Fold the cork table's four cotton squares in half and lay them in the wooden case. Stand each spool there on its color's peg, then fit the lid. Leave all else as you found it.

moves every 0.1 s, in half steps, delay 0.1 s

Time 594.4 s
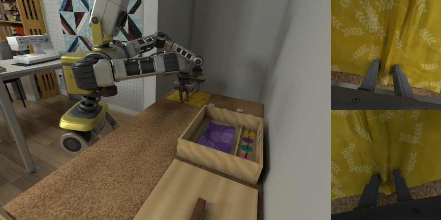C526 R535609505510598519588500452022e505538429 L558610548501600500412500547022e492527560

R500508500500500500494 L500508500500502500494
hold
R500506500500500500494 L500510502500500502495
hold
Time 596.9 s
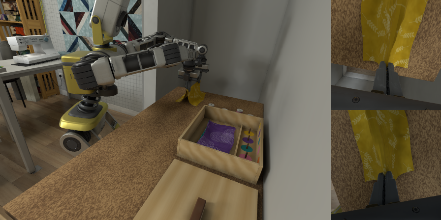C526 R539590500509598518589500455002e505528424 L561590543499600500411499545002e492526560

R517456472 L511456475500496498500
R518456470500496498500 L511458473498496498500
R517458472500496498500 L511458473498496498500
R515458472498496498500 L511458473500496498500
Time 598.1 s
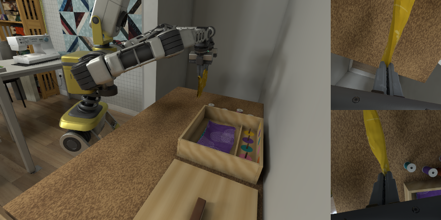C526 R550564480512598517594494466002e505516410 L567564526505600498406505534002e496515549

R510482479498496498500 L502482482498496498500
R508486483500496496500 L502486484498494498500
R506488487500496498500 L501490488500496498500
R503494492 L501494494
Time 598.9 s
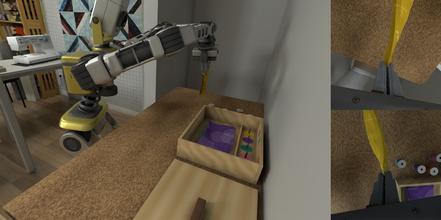C526 R553559475513598517595492470002e505515407 L567559521507600498405508530002e496513547

hold
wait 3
B500500498
B500500488
B500500474
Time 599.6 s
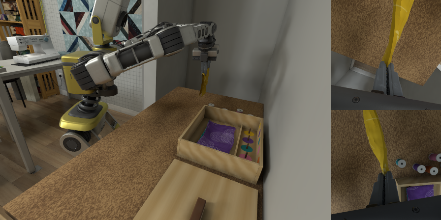C526 R553559474514598516595492469002e505515407 L568559520507600498405508531002e496513547

R502500496 L502500496 B500500458
B500500446
L500500496 B500500436
R498500498 B500500430
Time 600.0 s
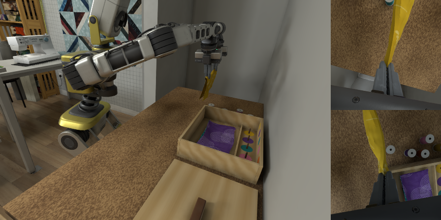C526 R554559456516598514590492457002e498515398 L575559500507600497410508543002e506513538

B500500428
B500500431
B500500436
B500500445
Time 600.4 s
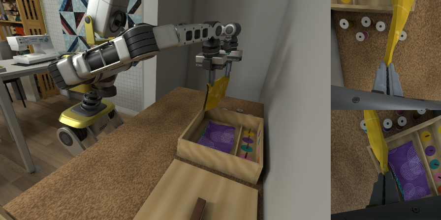C526 R551559429518598511579492439002e484515383 L581559467506600496421507561002e522513518

B500500457
R502500502 B500500471
R502500502498500500500 L502500504 B500500486
R502502504 L501500506498500500500 B502500489
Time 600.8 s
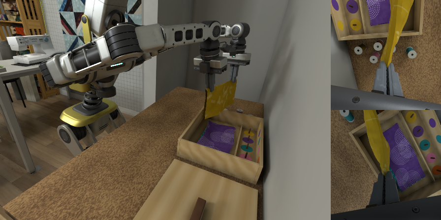C526 R547559414520598509571492430002e474515376 L581559449506600495429508570002e529513505

R500500504 B506500476
R500500498 L500500496 B511500459
B513499451
R500502496 B512499456
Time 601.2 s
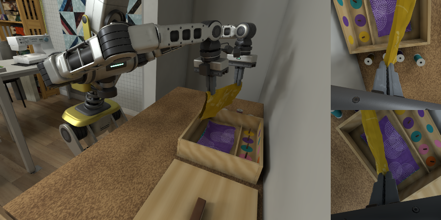C526 R546559403520598506565491424002e470514372 L583559434505600494435508576002e534514497

B508500471
hold
R499498506 L499500506
R500498504
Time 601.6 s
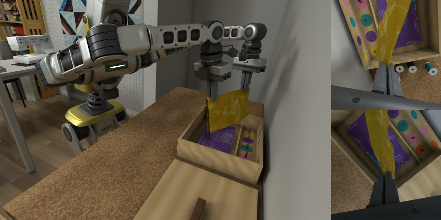C526 R545559392521598505559492420002e465515366 L583560421505600494441508580002e541514484

hold
hold
hold
hold
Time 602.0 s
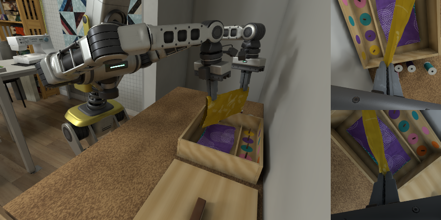C526 R544559393521598505560491420002e466514367 L583559422505600493441508580002e541514485

hold
hold
hold
hold
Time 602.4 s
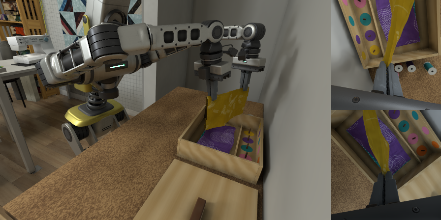C526 R544559393521598505560491420002e466515366 L583559422505600493441508580002e541514485

hold
hold
hold
hold
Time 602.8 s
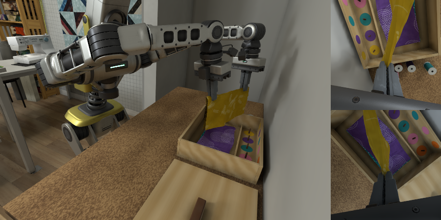C526 R544559393521598505560491420002e466515366 L583559422505600493441508580002e541514485

hold
hold
hold
hold
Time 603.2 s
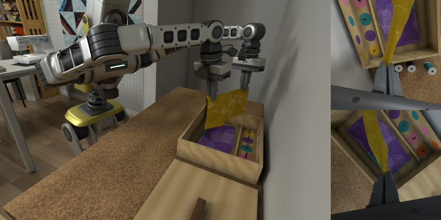C526 R544559393521598505560491420002e466515366 L583559422505600493441508580002e541514485

hold
hold
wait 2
R505502493498494498500 L500500498498494498500
R510504483498490496500 L498500496496488498500
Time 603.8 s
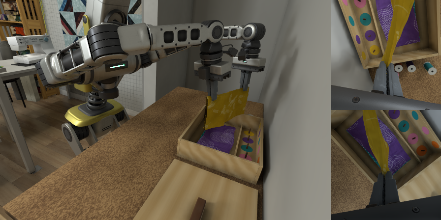C526 R544559393521598505560491420002e466515366 L583559422505600493441508580002e541514485

R515504476497486494500 L498500496494486495500
R517504472495482493500 L499502494493484493500
R520506468493480493500 L499506494493480493500
R524510465491478491500 L497510492493478493500
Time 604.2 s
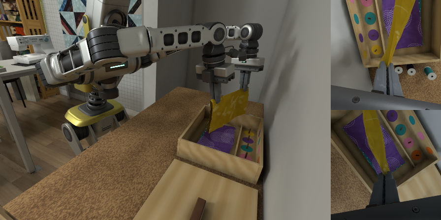C526 R547560388524597505567487427002e466516365 L583560421509599490433513573002e541513488

R526514465491478491500 L497514492493478491500
R526516467493478491500 L499516492491478491500
R527518473495480491500 L501518492493480491500
R527520477495484491500 L501520494495482493500
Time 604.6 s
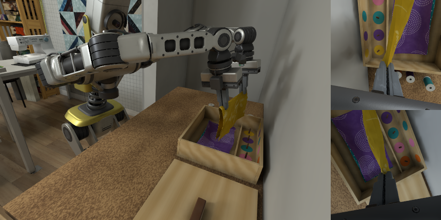C526 R553562381529596504577479440002e467520364 L582562419517598487423522560002e541513491

R524524483495486493500 L502524496497484494500e500498504
R522528484495486493500 L502528498497486494500e500498504
R520530486496488496500 L502528496496488496500
R515530490498490496500 L502530498496490496500
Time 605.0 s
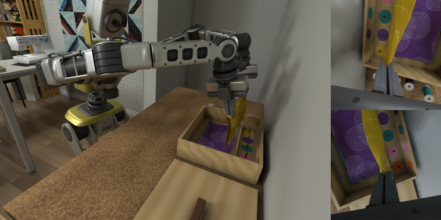C526 R558568377534594504582472450002e468524364 L583568418524596486418527550002e541513492

R513528493498492496500 L502530498498492496500
R511526493498494498500 L502526498498494498500
R509520495498496498500 L502520498
R506516497 L502516500500498500500
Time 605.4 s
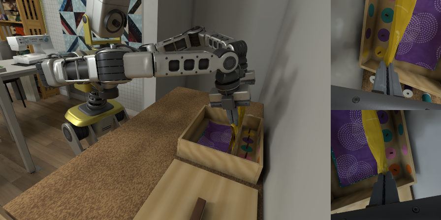C526 R561574375536593505585470456002e470528365 L583574418527595486415530544002e542515492

R502508498 L500510500500498498500
R500502500500498500500
hold
R500500500
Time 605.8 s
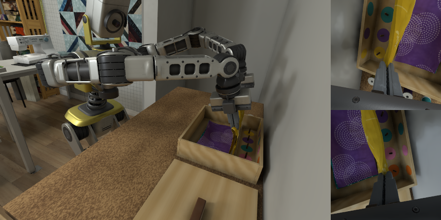C526 R562576375536593505585469457002e470529365 L583576418528595486415531543002e542516492

hold
hold
hold
hold
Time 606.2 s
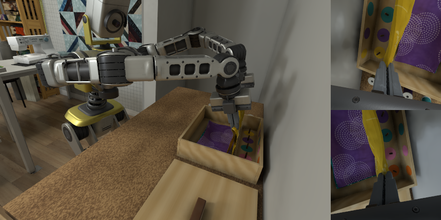C526 R562576375536593505585469458002e470529365 L583576418528595486415531543002e542516492

hold
hold
hold
R498506502 L498504502
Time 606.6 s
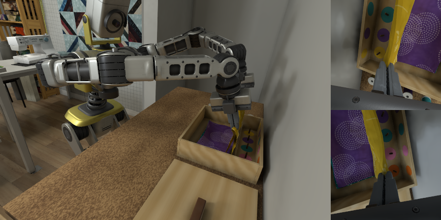C526 R562576375536593505585469458002e470529365 L584576418528595486415531543002e542516492

R494512501 L496510502500500502500
R492516501500502502500 L494514503
R490518503502502502500 L489518507502500502500
R485520508502500504500 L485522510502500504500
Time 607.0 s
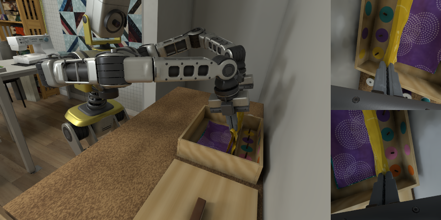C526 R561578375536593505585470457002e469530363 L583578418527595486415530543002e542516493

R481522508504498504500 L483522510501500506500
R477522509503500506500 L481522512503500506500e499500506
R477522509503500506500 L479520512503500506500
R477520509503500506500 L479520512504500504500
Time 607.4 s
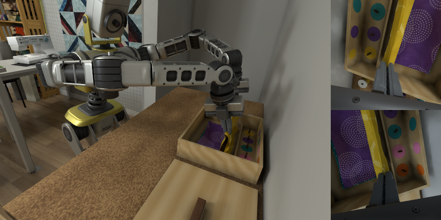C526 R557583377533594507586473457002e468531360 L579582420523596488414526543002e542517494

R477522509503500506500 L479524512504500504500
R479524510501500506500 L479526512503500506500
R479524510501500506500 L481524512503500506500
R479524510503500506500 L481524512503500506500
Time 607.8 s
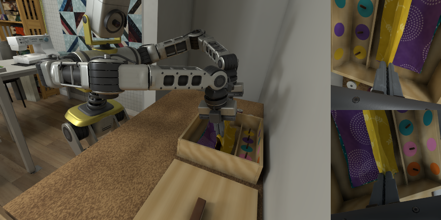C526 R552587379529595509587478456002e466532358 L574587423519598490413522544002e543519496

R481526508 L481524512504498504500
R481526508502500504500 L481526510504498504500e505520509
R479524510501500506500 L481526510504500504500
R479524510501500506500 L481524512502500504500
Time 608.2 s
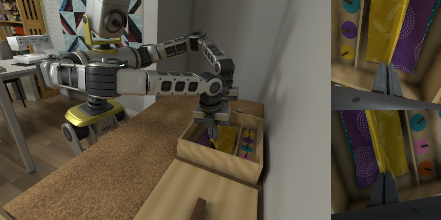C526 R548593381525596511588482456002e465534355 L570593425516598492412518544002e543521497

R479524510502500504500 L479522512502500504500
R479522510504500504500 L479522512502500504500
R479522510 L479522512504500504500
R479522512502500504500 L479522512
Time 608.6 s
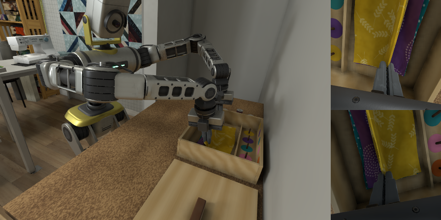C526 R543598383522597512588486455002e463536354 L565598427513599493411514544002e544524499

R479520510 L479522512502500502500
R481518508502500504500 L481518510502500504500
R483516508 L485514508
R485512506 L487512507
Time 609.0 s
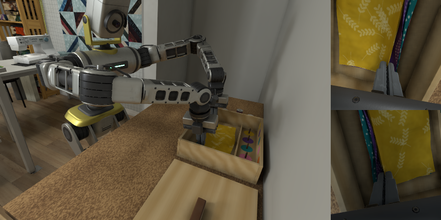C526 R539602386520597514589488455002e462538352 L561602429510599494411512545002e544525500

R489508505 L491510505
R494506501 L496506504
L498502502502500502500
hold
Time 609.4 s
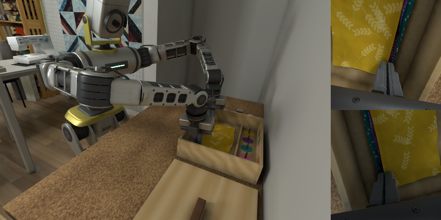C526 R537604387519597514589489455002e461538351 L559604430510599495411511545002e544526501

R500500500500500502500
hold
hold
R500500498502500500516 L502502502500500500516
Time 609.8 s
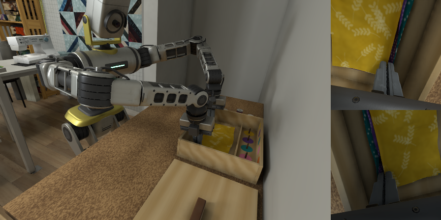C526 R537605387518597514589490455002e461538351 L559604430509600495411510545002e544526501

R500500498502500502500 L502504502502500502500
R498500502502500504500 L498502502
R493500505502498504500 L494500501502500504500
R491500505502500504500 L491500505502500504500
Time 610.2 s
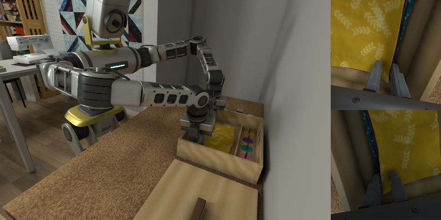C526 R536605387517597515589492455018e462539351 L559605431508600496411509545018e545526501

R489500505502500504500 L489500505504500504500
R487498507503500506500 L487498505503500506500
R487496507505500507500 L487498505503500506500
R489498505503500506500 L489498507503500506500
